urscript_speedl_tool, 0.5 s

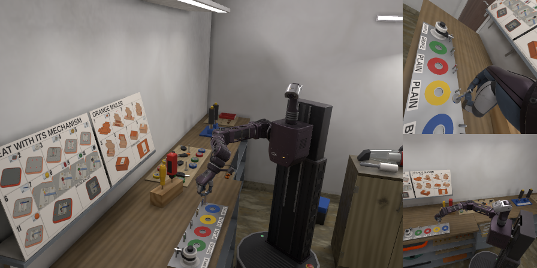R 43 702 1232, 0 100 1, -82 1 -57, 0, tips 15 29 90, 16 44 92, 5 37 54, -8 36 48, -18 35 44. Base. Camera 817, 1 32 95, 100 -4 0

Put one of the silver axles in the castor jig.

speedl(in_tool([0.063, 0.021, 0.049, 0.00, 0.00, -0.02]), a=5)
rq_move(255)
set_thumb([0.000, 0.000, 0.000])
set_index([0.000, 0.000, 0.000])
set_middle([0.000, 0.000, 0.000])
set_ring([0.000, 0.000, 0.000])
set_little([0.000, 0.000, 0.000])
set_base([0.000, 0.000, 0.000])
